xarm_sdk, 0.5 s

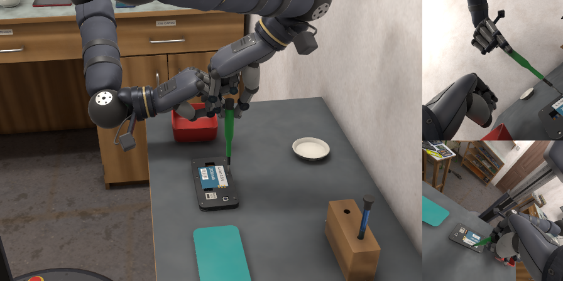R 485 -77 1020, -4 5 -100, -99 -13 4, 1, tips 15 37 124, 15 62 125, 7 45 63, -10 43 56, -22 42 51. L 473 35 961, 83 26 -49, -51 2 -86, 0, tips 21 -44 81, 17 -48 124, 6 -44 74, -10 -40 66, -23 -38 60. Base. Camera 509 -868 1489, -6 83 -56, 100 7 -1
right.set_servo_cartesian([485.2, -77.2, 1019.6, 178.0, 3.3, -82.8])
right.set_gripper_position(9)
right.move_thumb(15.1, 37.2, 123.9)
right.move_index(15.4, 61.6, 124.7)
right.move_middle(6.7, 44.7, 63.1)
right.move_ring(-9.8, 43.1, 56.1)
right.move_little(-21.8, 41.5, 50.9)
left.set_servo_cartesian([473.2, 34.9, 961.2, -119.8, 8.4, -77.7])
left.set_gripper_position(0)
left.move_thumb(21.1, -44.0, 80.6)
left.move_index(17.2, -47.9, 124.4)
left.move_middle(6.1, -43.7, 74.1)
left.move_ring(-10.2, -40.4, 66.4)
left.move_little(-22.6, -38.3, 60.1)
base.move(0.0, 0.0, 0.0)

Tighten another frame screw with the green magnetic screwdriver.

right.set_servo_cartesian([484.7, -80.6, 1015.6, 177.9, 3.5, -121.1])
right.set_gripper_position(0)
right.move_thumb(17.9, 54.2, 117.8)
right.move_index(18.4, 43.9, 118.7)
right.move_middle(6.7, 44.8, 63.1)
right.move_ring(-10.0, 42.4, 55.7)
right.move_little(-21.2, 40.8, 51.5)
left.set_servo_cartesian([474.1, 34.1, 960.9, -119.8, 8.5, -77.7])
left.move_thumb(21.1, -43.9, 80.6)
left.move_index(16.8, -47.8, 125.0)
left.move_middle(5.9, -43.9, 74.8)
left.move_ring(-9.9, -40.3, 66.1)
left.move_little(-22.6, -38.4, 60.0)
base.move(0.2, -0.1, 0.0)
